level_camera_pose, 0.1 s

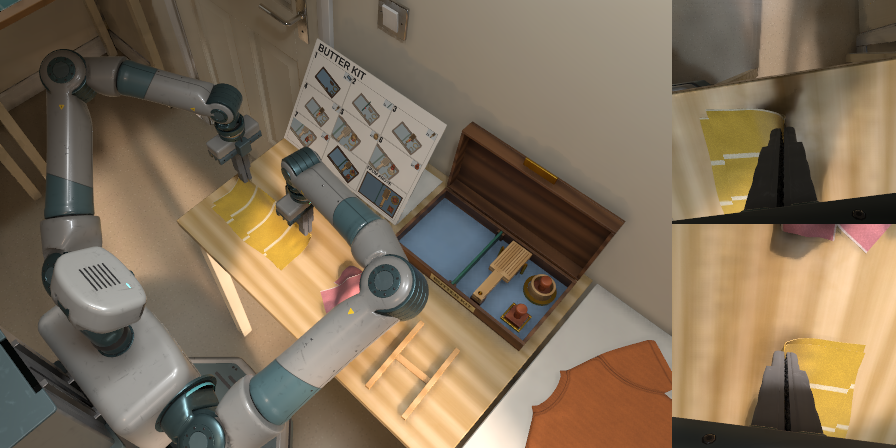R -99 1201 719, -4 100 4, -71 0 -71, 1. L -261 1201 880, 3 100 -4, 71 1 71, 2. Base. Camera 1259, -2 85 52, 100 2 0
R475800430496600504429500429001 L435800470503600496571501571002 B500500500

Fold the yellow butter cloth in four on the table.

R482807436496600504429500429000 L441807476504600497571500571005
